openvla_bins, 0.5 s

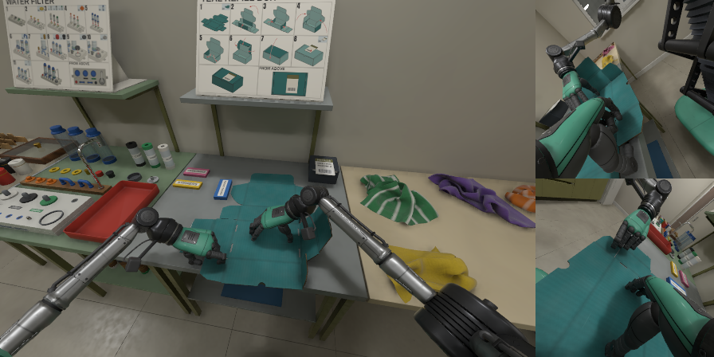R 13 193 626, -2 76 65, -99 -8 6, 96, tips 15 -11 122, 21 106 124, 4 109 125, -13 107 122, -28 103 103. L -168 252 573, 20 77 61, -98 10 19, 30, tips 16 -16 107, 16 -77 108, 6 -44 74, -10 -40 66, -22 -39 60. Base. Head 4 38. Camera 561, 0 -77 -63

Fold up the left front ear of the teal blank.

128 128 128 128 128 128 235 128 128 128 128 128 128 128 126 128 128 128 128 128 128 128 136 121 122 128 128 128 80 128 128 128 128 128 128 128 128 128 128 128 128 128 128 128 128 128 128 128 128
